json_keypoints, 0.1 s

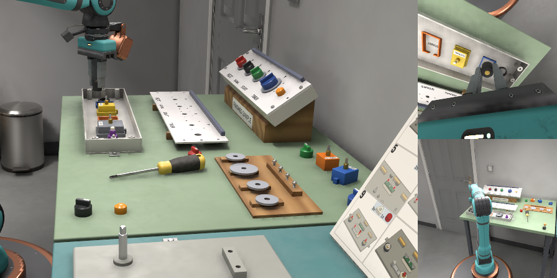R 300 313 75, 0 -1 -100, -82 57 -1, 24. Base. Camera 774 -1249 448, -10 95 -31, 99 11 4
{"arm": {"points": [299.4, 313.8, 195.3, 318.2, 300.7, 75.5, 281.9, 325.5, 75.1]}, "base": [0.0, 0.0, 0.000]}

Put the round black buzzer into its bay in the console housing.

{"arm": {"points": [301.4, 365.2, 183.1, 309.9, 360.1, 63.1, 293.2, 371.1, 63.1]}, "base": [0.1, 0.1, 0.000]}
